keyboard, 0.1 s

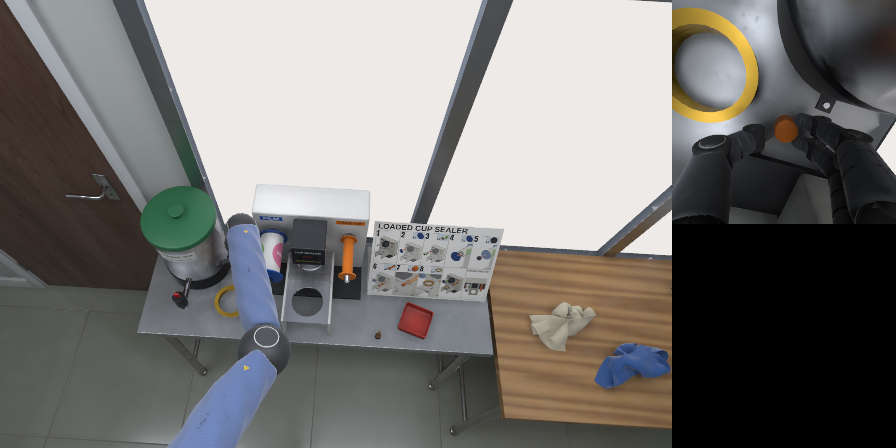R -283 1535 686, -4 100 7, -26 -8 96, 21, tips 0 -22 176, 15 22 178, -15 21 178. Base. Camera 1550, 2 86 50, 100 -3 0

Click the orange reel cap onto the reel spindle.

> a1 r5 s2 i1 x15
